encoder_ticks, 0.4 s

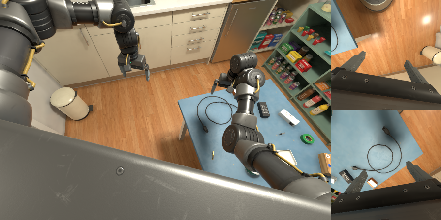R joints 36 -9 7 74 -30 -113 29, 609 -177 238, 0 0 -100, 0 100 0, 110. L joints 92 32 -107 88 -74 2 146, 562 273 306, 0 0 -100, 0 100 0, 110. Torso joints 945. Base. Camera 116 16 843, 47 11 -87, 24 -97 0
2461,1942,2122,2893,1702,763,2373,110,3098,2416,830,3053,1203,2076,3710,110,945,0,0,2048

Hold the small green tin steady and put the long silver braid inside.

2460,1941,2123,2895,1702,761,2373,110,3098,2417,830,3055,1203,2075,3711,110,945,0,0,1887
